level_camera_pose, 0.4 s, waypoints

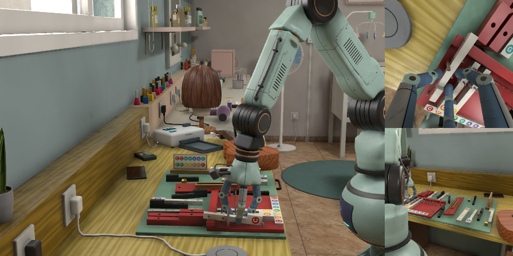R 116 477 1238, -12 99 1, 6 0 100, 30, tips 0 -23 147, 20 11 147, -20 12 147. Base. Camera 521, 0 20 98, 100 1 0
R529619559488599501506500600030t500500500i500500500m500500500 B500500500

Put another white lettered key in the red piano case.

R529619559488599501506500600018t500506500i495497500m505497500
